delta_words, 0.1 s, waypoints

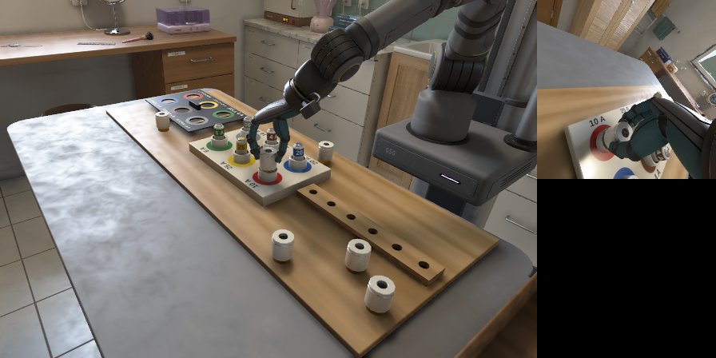R 13 324 626, 1 100 -2, -90 2 43, 26, tips 14 19 104, 21 57 106, 6 58 105. Base. Camera 408, 2 52 86, 100 -4 0

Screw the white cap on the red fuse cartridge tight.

R right 1 tipaway 1 cw 50 close 14t501520495i498490497m500491498 B500501500
